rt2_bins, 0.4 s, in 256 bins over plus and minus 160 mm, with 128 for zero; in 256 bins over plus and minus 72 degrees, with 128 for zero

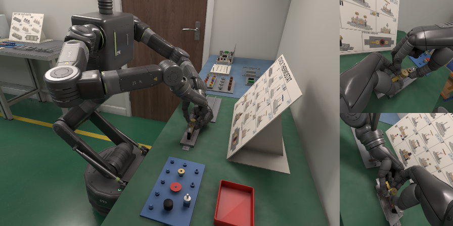R 509 -270 69, -1 -1 -100, 80 61 -1, 22, tips 15 28 124, 24 64 125, 7 65 126, -9 40 63, -22 40 56. L 514 -266 34, -32 -82 -47, -93 36 0, 6, tips 16 -32 124, 16 -60 125, 7 -44 65, -10 -42 57, -21 -41 52. Base. Camera 628 -962 491, -25 83 -50, 95 30 1

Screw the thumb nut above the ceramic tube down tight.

0 129 128 126 128 128 152 227 128 133 128 128 124 128 128 121 128 128 128 130 128 127 130 128 128 128 128 128 128 255 127 128 128 128 128 128 128 128 128 128 128 128 128 128 128 128 128 128
